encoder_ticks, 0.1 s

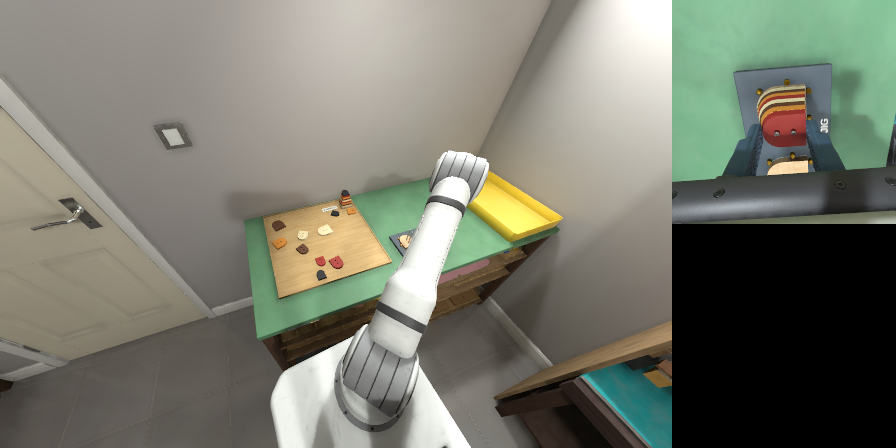R joints 56 56 71 0 54 39, 440 -554 897, 0 0 -100, -100 8 0, 43. Torso joints 544. Base. Head -25 45. Camera -3 116 1578, 64 -30 -71, -42 -91 0
2681,2680,2854,2050,2657,2488,43,544,0,0,2048,1765,2560

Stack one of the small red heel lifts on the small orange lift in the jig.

2681,2681,2853,2050,2657,2488,55,544,0,0,2048,1764,2560
